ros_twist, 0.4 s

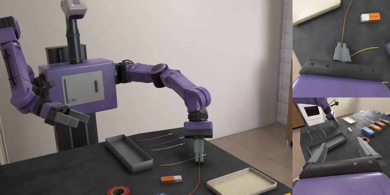R 553 -150 158, 62 71 -33, 78 -58 22, 94. L 781 170 18, 45 -33 -83, -62 -78 -3, 3. Camera 1538 -418 503, -85 45 -27, 48 87 -6

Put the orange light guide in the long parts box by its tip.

right_twist: {linear: {x: 0.000, y: 0.000, z: 0.000}, angular: {x: 0.00, y: 0.00, z: 0.00}}
right_gripper: {position: 0.094}
left_twist: {linear: {x: -0.052, y: -0.028, z: 0.118}, angular: {x: 0.00, y: 0.02, z: 0.16}}
left_gripper: {position: 0.000}
